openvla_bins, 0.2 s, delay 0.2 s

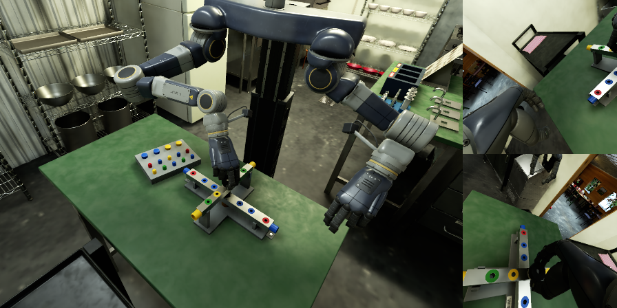R -10 77 767, -6 76 64, 37 61 -70, 31, tips 15 24 124, 24 69 125, 6 70 125, -10 43 56, -22 42 51. L 247 148 579, -7 76 64, 75 -38 54, 37, tips 15 -21 125, 23 -72 125, 6 -73 125, -10 -40 66, -21 -39 60. Base. Camera 1527, 6 -77 -64

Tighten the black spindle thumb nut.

128 128 129 131 98 102 105 128 125 128 128 131 128 128 131 128 128 128 128 128 128 128 128 128 128 128 128 128 98 128 128 128 128 128 128 128 128 128 128 128 128 128 128 128 128 128 128
